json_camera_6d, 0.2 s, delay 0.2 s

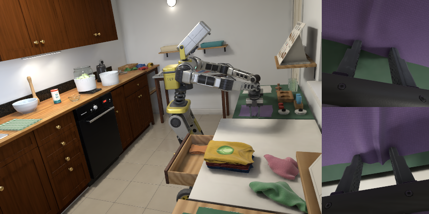R 679 56 1750, 14 94 32, 93 -1 -38, 42. L 766 -24 1954, 15 94 31, -93 2 38, 43. Base. Camera 1501, -14 -94 -31
{"right": {"position": [0.679, 0.056, 1.750], "rotation": [0.351, -0.348, 0.869, 0.925, -0.015, -0.379], "gripper": 0.042}, "left": {"position": [0.766, -0.024, 1.954], "rotation": [-0.351, 0.338, -0.873, -0.925, 0.019, 0.379], "gripper": 0.043}, "base": [0.000, 0.000, 0.000]}

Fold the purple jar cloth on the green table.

{"right": {"position": [0.687, 0.060, 1.747], "rotation": [0.352, -0.345, 0.870, 0.924, -0.023, -0.383], "gripper": 0.031}, "left": {"position": [0.775, -0.021, 1.952], "rotation": [-0.352, 0.340, -0.872, -0.922, 0.035, 0.386], "gripper": 0.030}, "base": [0.000, 0.000, 0.000]}
